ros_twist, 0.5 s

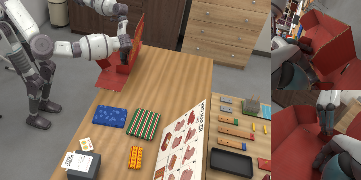R 731 -33 22, 0 0 -100, 3 100 0, 43, tips 21 24 153, 30 87 154, 6 87 154. L 711 127 56, 56 0 -83, 0 100 -1, 0, tips 16 -46 152, 27 -63 155, 7 -64 152. Base. Camera 1075 -1407 1050, -14 73 -66, 97 25 8

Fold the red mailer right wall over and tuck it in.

right_twist: {linear: {x: -0.007, y: -0.004, z: 0.046}, angular: {x: 0.00, y: 0.01, z: -0.04}}
right_gripper: {position: 0.052}
right_thumb: {thumb_x: -0.001, thumb_y: -0.030, thumb_z: 0.006}
right_index: {index_x: 0.000, index_y: 0.032, index_z: 0.004}
right_middle: {middle_x: 0.000, middle_y: 0.028, middle_z: 0.004}
left_twist: {linear: {x: 0.001, y: -0.001, z: -0.008}, angular: {x: 0.00, y: 0.00, z: 0.00}}
left_gripper: {position: 0.000}
left_thumb: {thumb_x: 0.000, thumb_y: 0.000, thumb_z: 0.000}
left_index: {index_x: 0.000, index_y: 0.000, index_z: 0.000}
left_middle: {middle_x: 0.000, middle_y: 0.000, middle_z: 0.000}
cmd_vel: {linear: {x: 0.000, y: 0.000}, angular: {z: 0.000}}
